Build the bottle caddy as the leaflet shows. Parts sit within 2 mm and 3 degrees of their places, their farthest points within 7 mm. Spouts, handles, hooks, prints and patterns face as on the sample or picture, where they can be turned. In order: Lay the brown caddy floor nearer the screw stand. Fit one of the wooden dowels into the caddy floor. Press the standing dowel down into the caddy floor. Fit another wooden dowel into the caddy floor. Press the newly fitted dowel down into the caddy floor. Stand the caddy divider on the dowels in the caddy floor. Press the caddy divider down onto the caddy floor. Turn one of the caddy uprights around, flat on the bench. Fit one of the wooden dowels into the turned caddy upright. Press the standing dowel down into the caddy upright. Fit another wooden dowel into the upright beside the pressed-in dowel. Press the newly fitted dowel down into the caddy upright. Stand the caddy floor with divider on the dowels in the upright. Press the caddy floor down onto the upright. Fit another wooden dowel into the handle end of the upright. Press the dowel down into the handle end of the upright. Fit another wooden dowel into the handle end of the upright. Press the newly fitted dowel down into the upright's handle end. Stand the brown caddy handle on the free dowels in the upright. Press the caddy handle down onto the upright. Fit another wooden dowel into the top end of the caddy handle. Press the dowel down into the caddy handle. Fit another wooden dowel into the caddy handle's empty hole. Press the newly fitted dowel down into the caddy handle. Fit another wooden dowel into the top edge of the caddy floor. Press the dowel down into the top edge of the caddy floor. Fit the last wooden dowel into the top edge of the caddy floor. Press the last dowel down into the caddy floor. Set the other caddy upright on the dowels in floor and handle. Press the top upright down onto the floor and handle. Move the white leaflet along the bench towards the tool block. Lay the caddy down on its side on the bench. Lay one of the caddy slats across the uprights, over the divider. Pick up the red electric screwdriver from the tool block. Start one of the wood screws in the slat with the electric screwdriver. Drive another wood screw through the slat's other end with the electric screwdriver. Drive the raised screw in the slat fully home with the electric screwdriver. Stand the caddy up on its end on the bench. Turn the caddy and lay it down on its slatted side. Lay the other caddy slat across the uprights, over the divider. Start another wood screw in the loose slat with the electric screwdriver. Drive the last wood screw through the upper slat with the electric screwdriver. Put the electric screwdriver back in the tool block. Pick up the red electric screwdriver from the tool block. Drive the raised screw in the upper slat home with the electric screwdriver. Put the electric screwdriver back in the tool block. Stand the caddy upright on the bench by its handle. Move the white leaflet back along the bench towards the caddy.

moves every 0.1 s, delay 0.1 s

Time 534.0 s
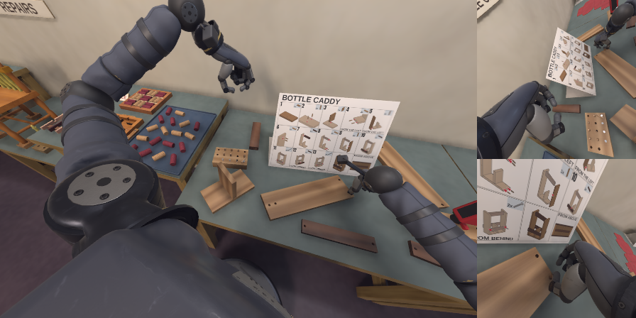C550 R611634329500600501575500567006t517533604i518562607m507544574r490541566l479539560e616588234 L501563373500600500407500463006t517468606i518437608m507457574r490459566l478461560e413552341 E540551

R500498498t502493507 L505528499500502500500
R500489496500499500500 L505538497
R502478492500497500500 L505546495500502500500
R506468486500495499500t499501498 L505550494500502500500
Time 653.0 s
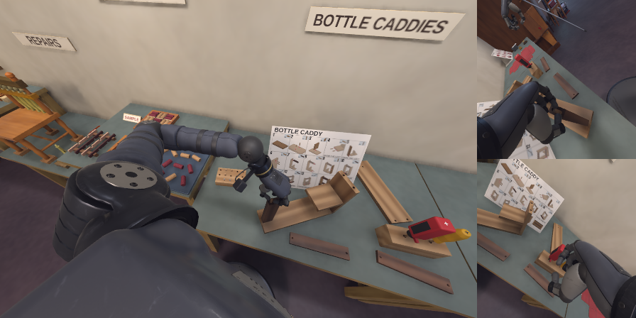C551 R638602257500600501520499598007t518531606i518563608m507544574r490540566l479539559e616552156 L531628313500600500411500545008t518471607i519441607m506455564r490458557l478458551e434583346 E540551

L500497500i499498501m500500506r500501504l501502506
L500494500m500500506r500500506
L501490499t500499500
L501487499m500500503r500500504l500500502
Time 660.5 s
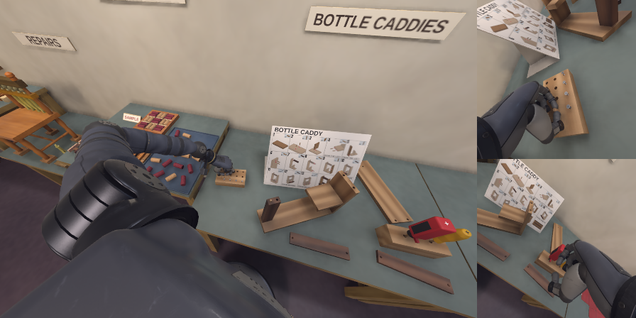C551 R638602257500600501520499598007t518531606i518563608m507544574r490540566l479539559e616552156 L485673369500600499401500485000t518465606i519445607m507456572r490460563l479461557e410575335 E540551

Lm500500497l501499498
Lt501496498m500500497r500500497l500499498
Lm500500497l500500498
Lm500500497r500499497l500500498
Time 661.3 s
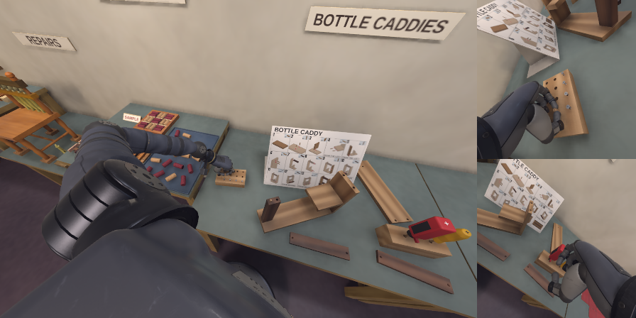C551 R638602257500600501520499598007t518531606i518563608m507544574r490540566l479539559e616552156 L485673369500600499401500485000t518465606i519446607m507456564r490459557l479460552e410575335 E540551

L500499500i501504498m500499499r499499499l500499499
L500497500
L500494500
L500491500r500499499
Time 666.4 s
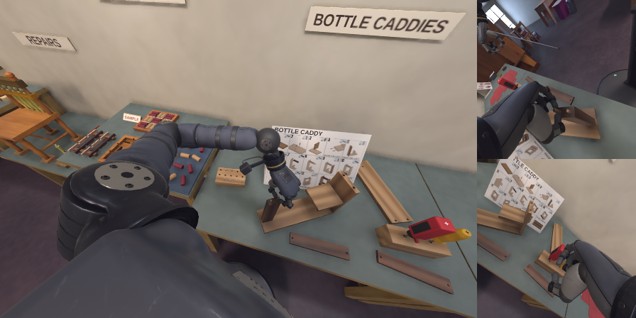C551 R638602257500600501520499598007t518531606i518563608m507544574r490540566l479539559e616552156 L537627314500600500435500576006t518470607i520442607m507455563r490457556l478458551e446585348 E540551

Lt500499500i499495501m500502507r500501503l500501503
L500498500i499497501m500502508r500502507l501502506
L500494500m500500506r500501504l500500503
L500489499r500500504l500500503
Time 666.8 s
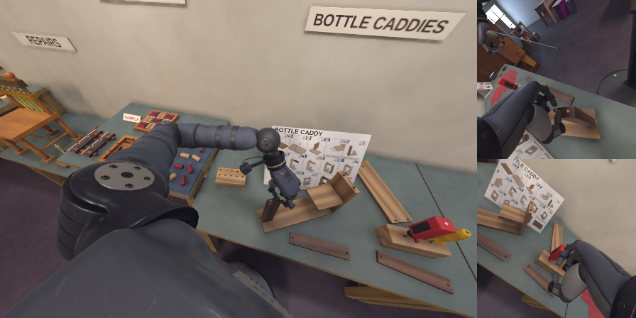C551 R638602257500600501520499598007t518531606i518563608m507544574r490540566l479539559e616552156 L537626314500600500435500576006t518469607i518438608m507457572r490459562l478460556e446585349 E540551

L501487498m500499502r500500502l500500502
L503488496r500500502
L506492494m499500501
L506498494r500500502l501500501
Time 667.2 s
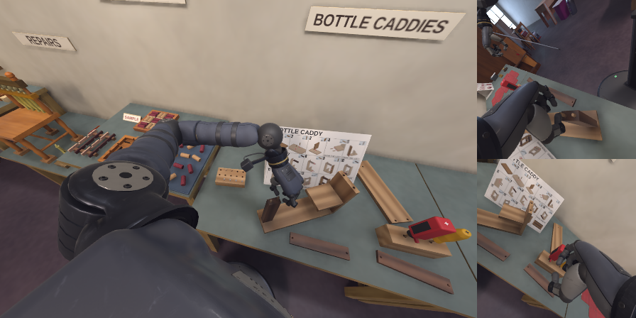C551 R639602257500600501520499598007t518531606i518563608m507544574r490540566l479539559e616552156 L538622312500600500435500576007t518469607i518438608m506456574r490459565l478460558e449584350 E540551

L503504496m500500501r500501501
L501508498r500501501
L500510499l500501501
L499510500
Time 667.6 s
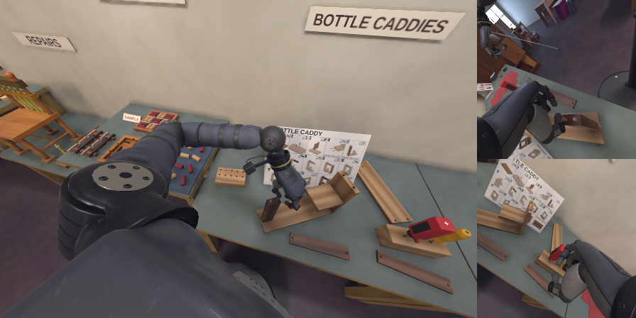C551 R639602257500600501520499598007t518531606i518563608m507544574r490540566l479539559e616552156 L539624311500600500435500576006t518469606i518438608m506456574r490460566l479461559e450585349 E540551

L500512500t499500500
L500513500
L500514499
L500514499t499501503
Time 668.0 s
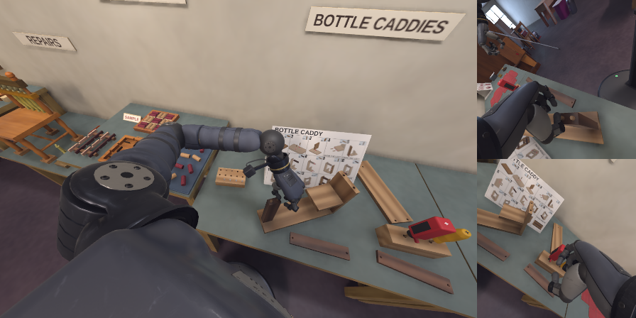C551 R639602257500600501520499598007t518531606i518563608m507544574r490540566l479539559e616552156 L539628312500600500435500576005t517467604i518438608m506456574r490460566l479461560e449587349 E540551

L500514500t500502503
Lt500503505
L501513499
Lt500505507
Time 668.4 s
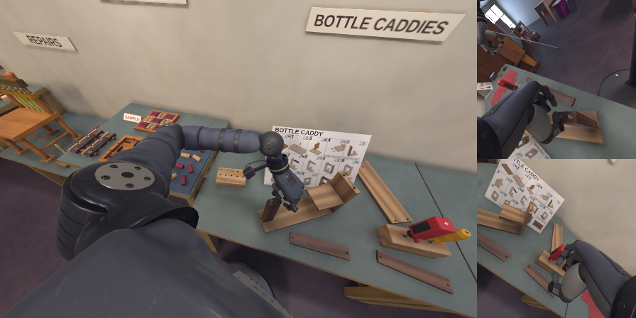C551 R639602257500600501520499598007t518531606i518563608m507544574r490540566l479539559e617552156 L540628312501600501435500576004t517466602i518438608m506456574r490460566l479461560e450587349 E540551

Lt500505508
Lt500506508
Lt500506509
Lt500507508
Lt500507508
L500513499t500507509
L500510500t500507509
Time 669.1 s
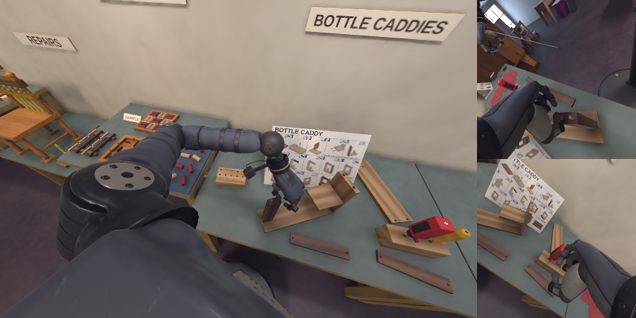C550 R639601257500600501520499598007t518531606i518563608m507544574r490540566l479539559e617553156 L540628312501600501435500576005t517467604i518438608m506456574r490460566l479461560e450587349 E540551

L500505500t500508509
L500499500
L499492502499498500500
L497486504499495500500
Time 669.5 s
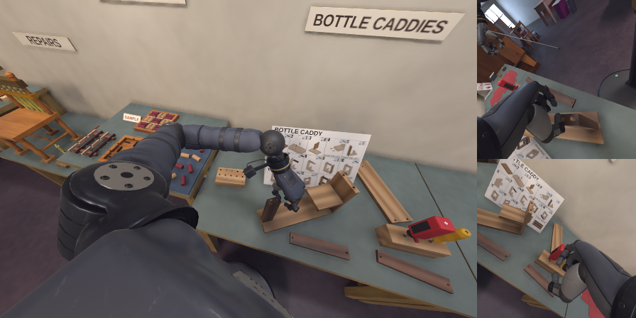C551 R638602257500600501520499598007t518531606i518563608m507544574r490540566l479539559e616552156 L539626311500600500435499576008t518471610i518438608m506456574r490460566l479461560e449586349 E540551

L494483508499492499500t500502500
L492485513499488499500t500496495
L489491519499485500500t500494494
L486497525500483500500
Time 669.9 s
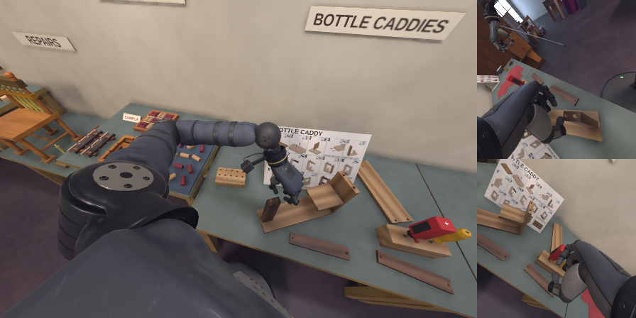C551 R639601257500600501520499598007t518531606i518563608m507544574r490540566l479539559e616552156 L537620316501600499425501566010t517473610i518438608m506456574r490460566l479461560e442582349 E540551

L482504530500483500500
L479509534499482500500t500499499
L478513536499482500500
L477515535500482501500
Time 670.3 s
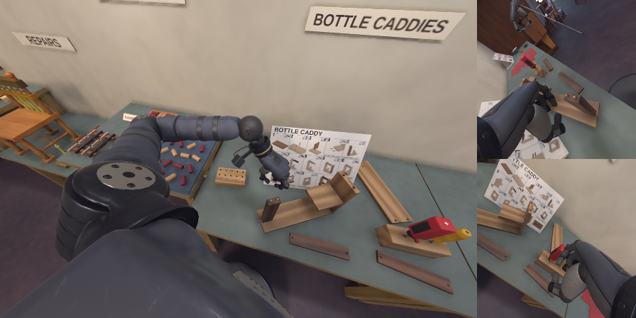C551 R638602257500600501520499598007t518531606i518563608m507544574r490540566l479539559e616552156 L529622329501600498410501544007t517469607i518438608m506456574r490460566l479461560e428577345 E540551

L477518534501483501500
L478520533501483501500
L479521531500482501500
L479522530500482501500
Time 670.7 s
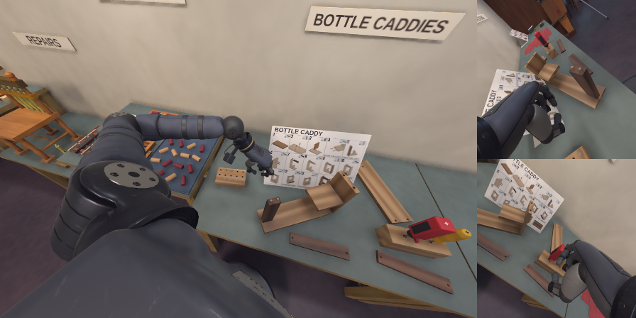C551 R638602257500600501520499598007t518531606i518563608m507544574r490540566l479539559e616552156 L519630343500600499402500519006t517469606i518438608m506456574r490460566l479461560e417572341 E540551

L479523529501482501500
L479524528502482501500
L479525528501483500500
L479526528501483500500
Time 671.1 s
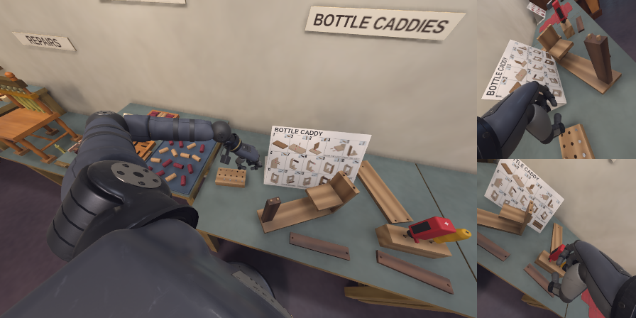C551 R639602257500600501520499598007t518531606i518563608m507544574r490540566l479539559e616552156 L510640356499600500400499492006t517469606i518438608m506456574r490460566l479461560e412569338 E540551

L478528527501482500500
L477529526501482500500
L478531525501483500500
L479532523501483500500
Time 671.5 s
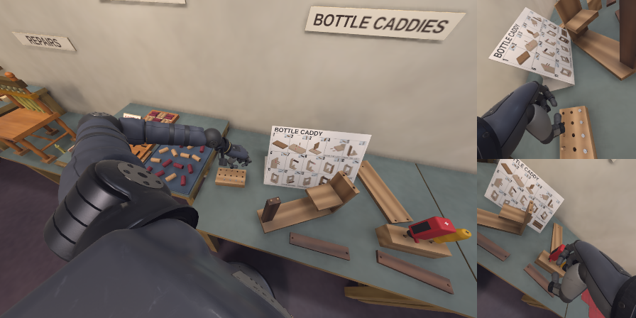C551 R638602257500600501520499598007t518531606i518563608m507544574r490540566l479539559e616552156 L501652367499600500406499467006t517469606i518438608m506456574r490460566l479461560e410570336 E540551

L482531519500484499500e502510498
L487527514500485499500e503510499
L492521509500489500500e503511498
L495514505500493500500
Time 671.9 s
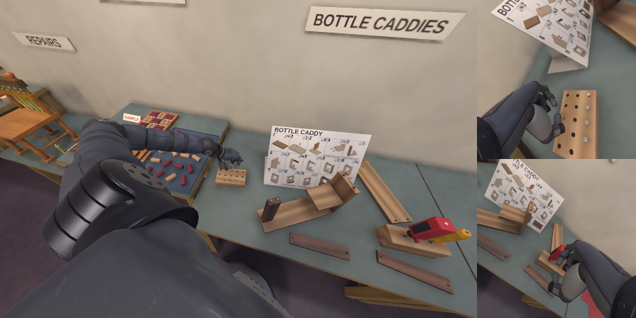C551 R639602257500600501520499598007t518531606i518563608m507544574r490540566l479539559e616552156 L494664375500600499416500446006t517469606i518438608m506456574r490460566l479461560e411575335 E540551

L498507503500496500500
hold
L500500500
hold
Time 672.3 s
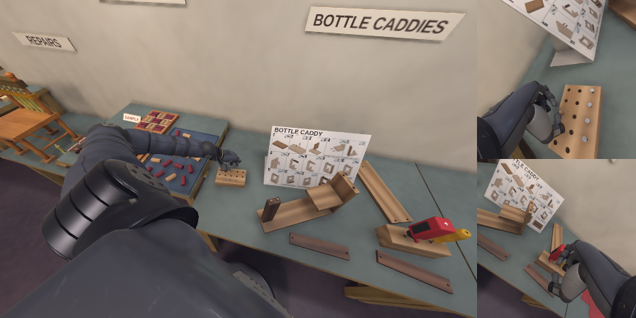C551 R638602257500600501520499598007t518531606i518563608m507544574r490540566l479539559e616552156 L493667376500600499418500442006t517469606i518438608m506456574r490460566l479461560e411576335 E540551

hold
L500500500
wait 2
L500502500501500500500
L500505500
L500508501
L500509501
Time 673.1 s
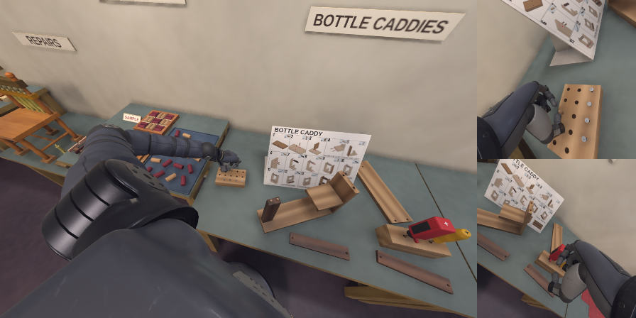C551 R638602257500600501520499598007t518531606i518563608m507544574r490540566l479539559e616552156 L493669376500600500418500442006t517469606i518438608m506456574r490460566l479461560e412578335 E540551

L500509500
L500509500
L500507500
L500505500
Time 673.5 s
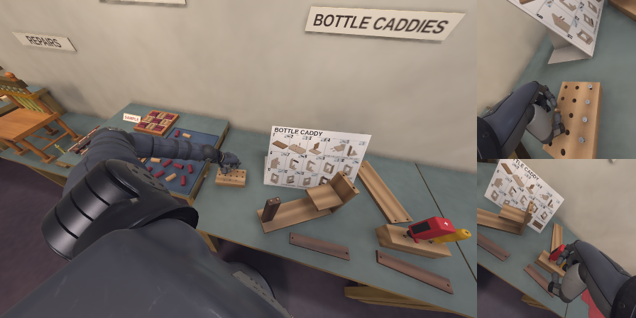C551 R638602257500600501520499598007t518531606i518563608m507544574r490540566l479539559e616552156 L493673376500600500418500442006t517469606i518438608m506456574r490460566l479461560e413580334 E540551

hold
Li499499500
Lt500496500i500504500
Lt500495500
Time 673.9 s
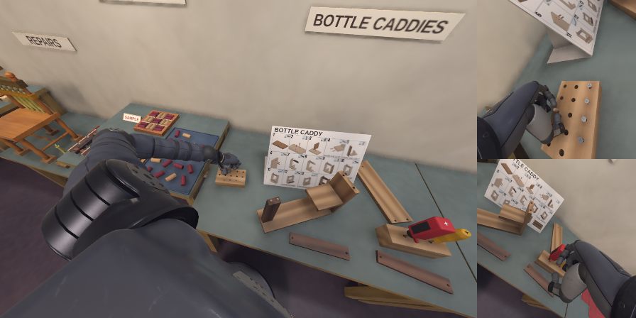C551 R638602257500600501520499598007t518531606i518563608m507544574r490540566l479539559e616552156 L493673376500600500418500442006t517468606i518438607m506456574r490460566l479461560e413581334 E540551

L500501500500499500500
Li500504501
L500501500500500500500i500504501
Lt500503500i500504500
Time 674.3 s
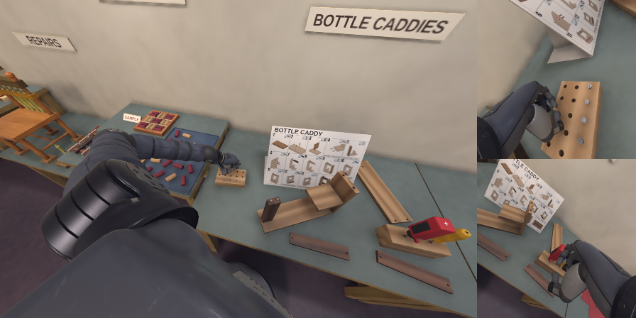C551 R639602257500600501520499598007t518531606i518563608m507544574r490540566l479539559e616552156 L494673376500600500419501442000t517464607i518443608m507456574r490460566l479461560e413581334 E540551

Lt500502500i500501500
L499501499t500498498i500502498m500500499r500500499l500500499
Lt501495498i501504498m500500497r500500497l501500497
Lt501495498
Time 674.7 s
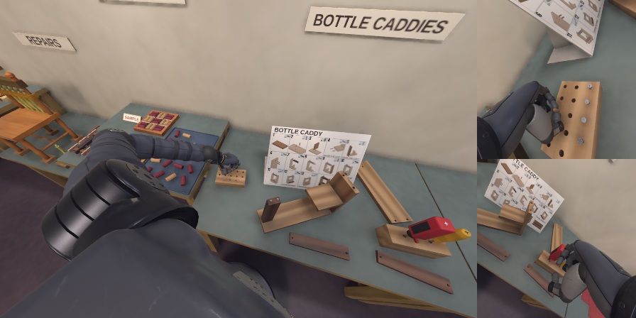C551 R638602257500600501520499598007t518531606i518563608m507544574r490540566l479539559e616552156 L493673376500600500419500442000t517465606i519445607m507456573r490460565l479461559e413581334 E540551

Lm500500497r500500497l501499497
Li500504499m500500497r500500497l501499497
Lm500500497r500500497
Lt500496498m500500497r500500497l500500498
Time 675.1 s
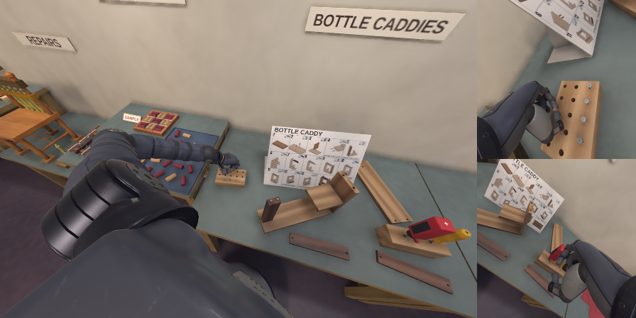C551 R638602257500600501520499598007t518531606i518563608m507544574r490540566l479539559e616552156 L493673376500600500419500442000t518465606i519446607m507456569r490460561l479460555e413581334 E540551

Lm500500497r500500497l500500498
hold
Lm500500497r500499498l500499498
hold
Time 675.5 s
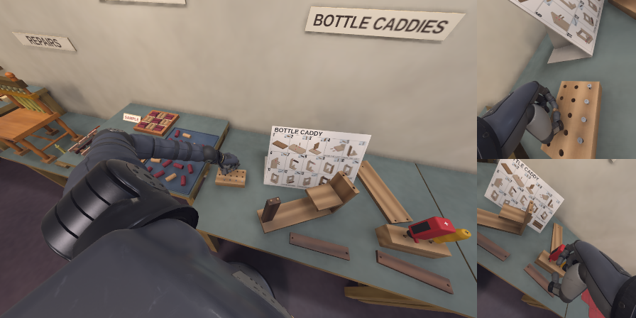C551 R638602257500600501520499598007t518531606i518563608m507544574r490540566l479539559e616552156 L493673376500600500419500442000t517464606i519446607m507456566r491460558l479460553e413581334 E540551

L500499500m500500497
L500498500m500499498r499499499l500499499
L500494500
L500491500
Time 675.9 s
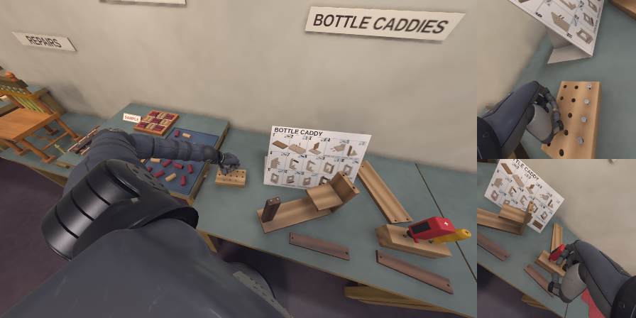C551 R638602257500600501520499598007t518531606i518563608m507544574r490540566l479539559e616552155 L493672376500600500419500442000t517464606i519446608m507455563r490459557l478459551e413580334 E540551

L500487500r500499499
L501484500
L503481499500501500500
L507478497500503500500
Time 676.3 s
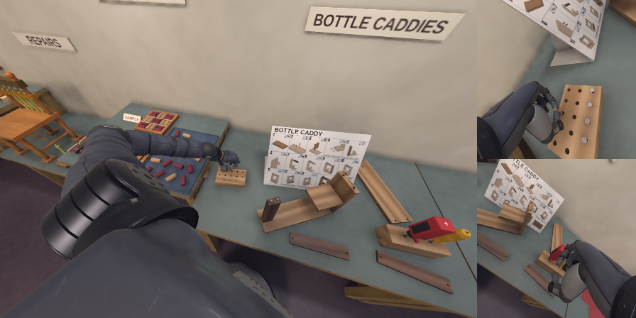C551 R639602257500600501520499598007t518531606i518563608m507544574r490540566l479539559e616552156 L494666376500600500418500442000t517464606i519446608m507455563r490458556l478458551e411576335 E540551

L516476493499505500500
L525475489499507499500
L535477485499508499500
L541480482499508500500
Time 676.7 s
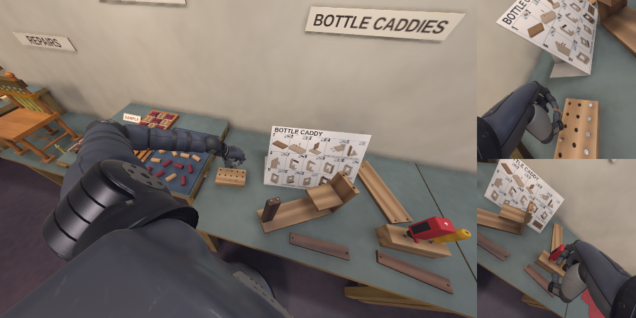C551 R639602257500600501520499598007t518531606i518563608m507544574r490540566l479539559e616552156 L504655372501600499413500450000t517464606i519446608m507455563r490458556l478458551e413575337 E540551

L545482481499508500500
L546483481499508499500
L546484481499508499500
L546485481499508499500
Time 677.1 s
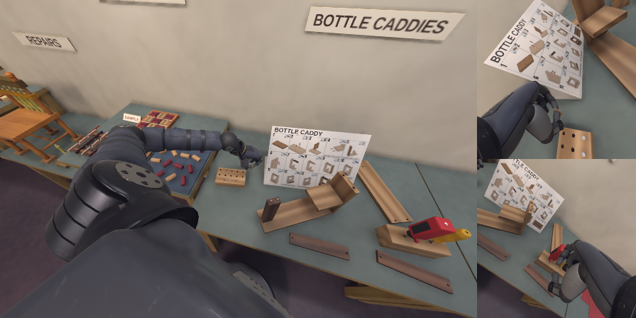C551 R638602257500600501520499598007t518531606i518563608m507544574r490540566l479539559e616552156 L523648363501600498408500461000t517464606i519446608m507455563r490458556l478458551e423583340 E540551

L546485482499508499500e534514511
L546484482499508499500
L546483482499508500500
L546484481499508500500t501496499i501504497r500499499
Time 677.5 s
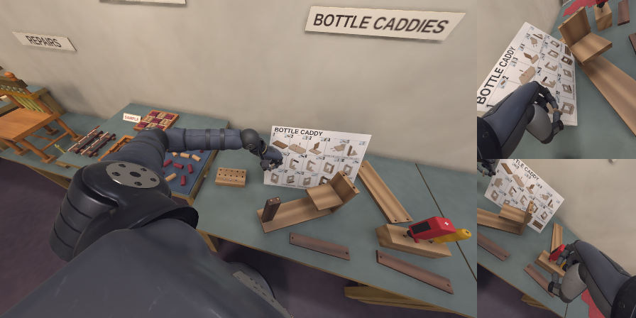C551 R638602257500600501520499598007t518531606i518563608m507544574r490540566l479539559e616552156 L543641355502600496404500472000t517464606i519446608m507455563r490458556l478458551e439589345 E540551

L546484481499508500500
L546484481499507499500
L546483481500507499500
L546483480500506500500
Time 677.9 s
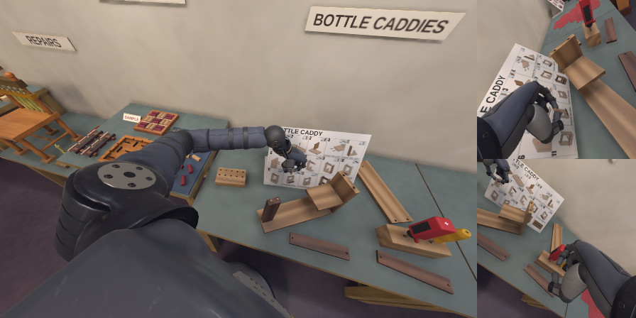C551 R638602257500600501520499598007t518531606i518563608m507544574r490540566l479539559e616552156 L563634347501600495401501483000t518464606i519446607m507455563r490457556l478458551e458592347 E540551

L546483480501505500500
L547483480501505500500e549494498
L547483479501504500500e549491496
L546483479501503500500
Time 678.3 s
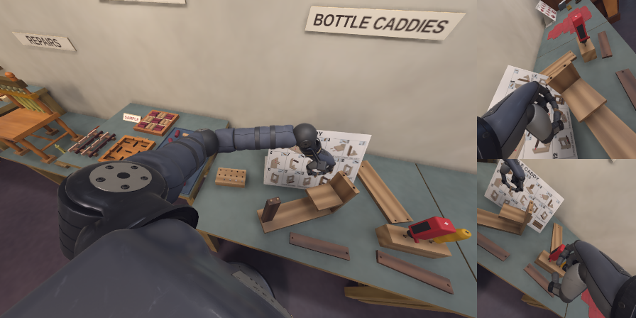C551 R638602257500600501520499598007t518531606i518563608m507544574r490540566l479539559e616552156 L583627338500600496400500490000t518464606i519446607m507455563r490457556l478458551e480590346 E540551

L546486479502503500500
L544488480502503500500
L539492481502502499500
L532497485502502499500
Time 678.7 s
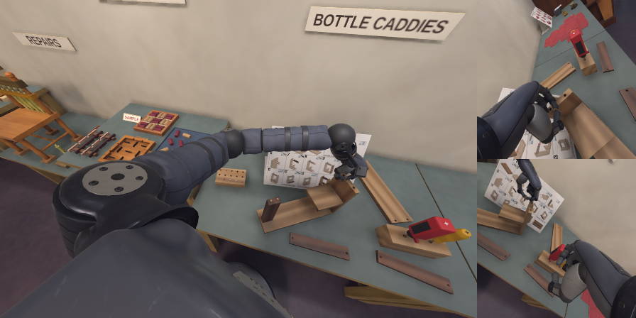C551 R638602257500600501520499598007t518531606i518563608m507544574r490540566l479539559e616552156 L602622330500600498400500494000t518464606i519446607m507455563r490457556l478458551e499586340 E540551

L522501490502502500500
L512502494502501500500
L504502498
hold
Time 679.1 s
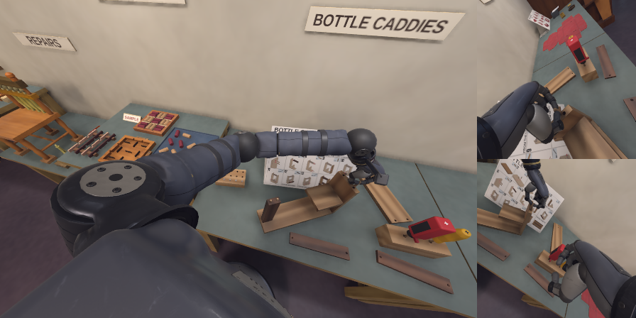C551 R638602257500600501520499598007t518531606i518563608m507544574r490540566l479539559e616552156 L608623327500600501400500496000t518464606i519446607m507455563r490457556l478458551e506585336 E540551

hold
L500500500
hold
hold
hold
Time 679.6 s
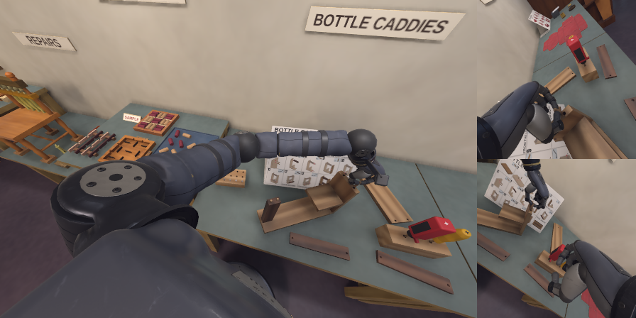C551 R638602257500600501520499598007t518531606i518563608m507544574r490540566l479539559e616552156 L608623327500600501400500496000t518464606i519446607m507455563r490457556l478458551e506585336 E540551

L500502499
L500504499
L501506499
L501507500
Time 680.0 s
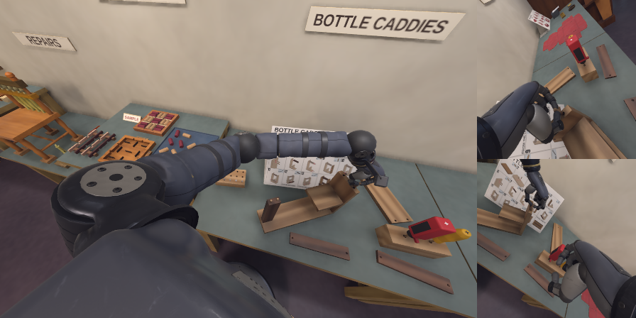C551 R638602257500600501520499598007t518531606i518563608m507544574r490540566l479539559e616552156 L609624327500600500400500496000t518464606i519446607m507455563r490457556l478458551e506586336 E540551

L500507500
L500505500
L500504500
L500504499
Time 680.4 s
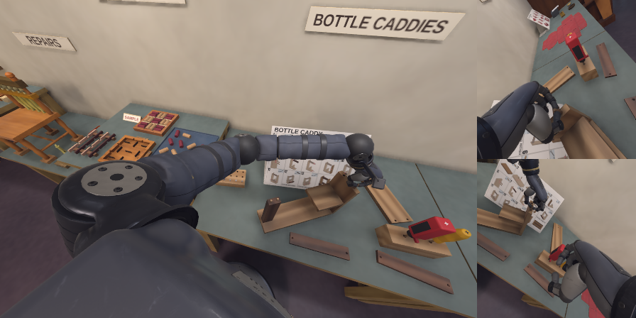C551 R639602257500600501520499598007t518531606i518563608m507544574r490540566l479539559e616552156 L609627327500600500400500496000t517465607i519446607m507455563r490457556l478458551e506587335 E540551

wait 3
Lt500498499i500502500
Lt500499500i500501500
Lt500502500i500498500
Lt500503501i500497500
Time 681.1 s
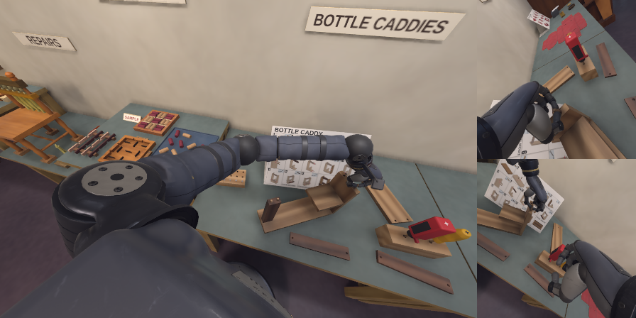C551 R639602257500600501520499598007t518531606i518563608m507544574r490540566l479539559e616552156 L609627327500600501400500496000t517466607i519446607m507455563r490457556l478458551e506587335 E540551

Lt500504500i499496500
Lt500504501i499496500
Lt500501499i499495500m500501503r500502502l500501501
Lm500501507r500501503l500501503
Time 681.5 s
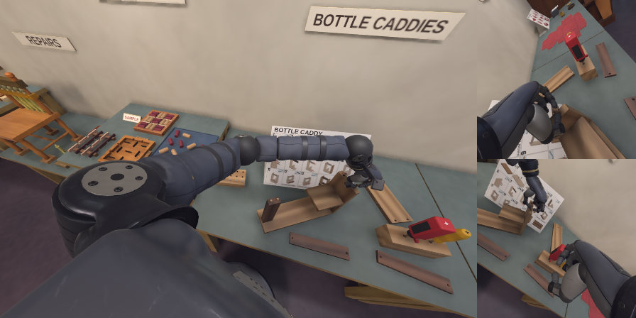C551 R638602257500600501520499598007t518531606i518563608m507544574r490540566l479539559e616552156 L609627327500600500400500496007t517470607i518440607m507456564r490458556l478459551e506587335 E540551

L500497500m500502507r500502507l501503504
L500494500i500499501m500500506l501501506
L500490500m499500505l500500504
L502487501r500500502l500500502
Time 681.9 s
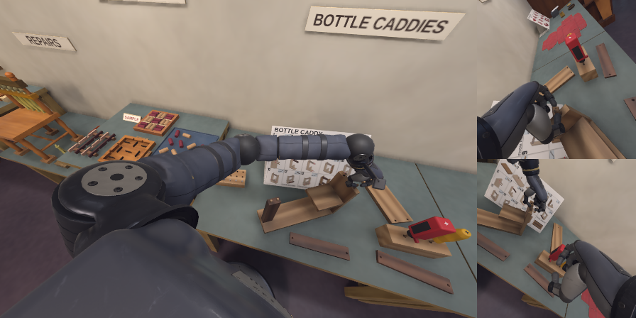C551 R638602257500600501520499598007t518531606i518563608m507544574r490540566l479539559e616552156 L609625326500600500400500496007t517469606i518438608m507457572r490460563l479461557e506586335 E540551

L505488501r500500502l500500502
L508493501r500500502
L508498500499500499500r500500502
L505503500l500500501
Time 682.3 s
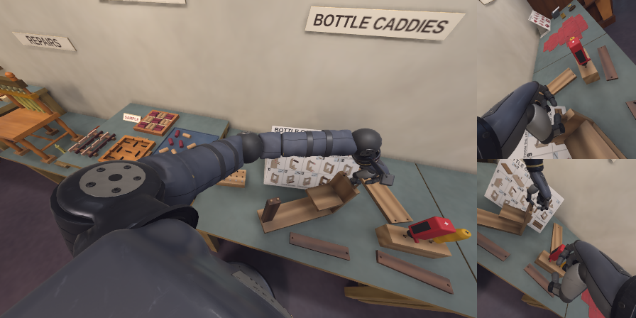C551 R638602257500600501520499598007t518531606i518563608m507544574r490540566l479539559e616552156 L612622327500600500400500496007t517469606i518438608m506457574r490460565l478461559e509584335 E540551

L502508500500500500500
L500510501
L499511500
L499513500
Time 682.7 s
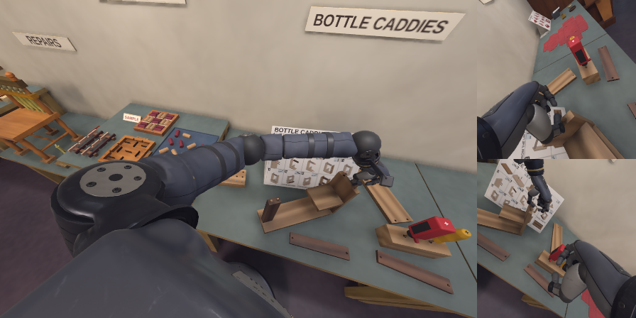C551 R639602257500600501520499598007t518531606i518563608m507544574r490540566l479539559e617552156 L613625327501600500400501496006t517468605i518438608m506457574r490460566l478461559e509585334 E540551

L500515500t501500502
L500516501
L500516501t501501503
L501516500
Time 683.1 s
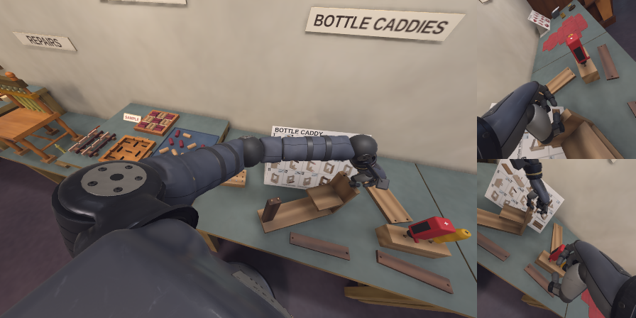C551 R639601257500600501520499598007t518531606i518563608m507544574r490540566l479539559e617552156 L613628327501600500400501496005t517467604i518438608m506457574r490460566l478461559e510587333 E540551

L501515500t501502504
Lt502503505
L501515501
Lt502504506
Lt502505507
hold
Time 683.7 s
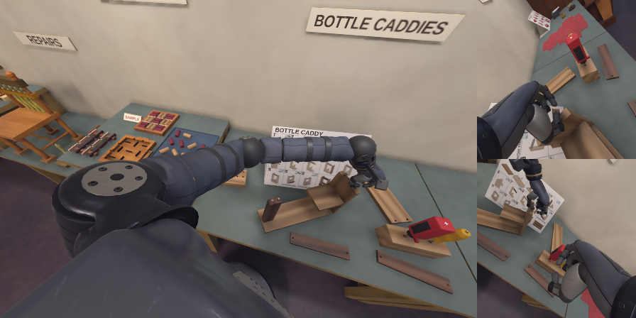C550 R639601257500600501520499598007t518531606i518563608m507544574r490540566l479539559e617553156 L613628327501600500400501496004t517467604i518438608m506457574r490460566l478461559e510587333 E540551

Lt502506508
L501514501
L501512501t502506508e498501501
L500506501t502506507
L499499501
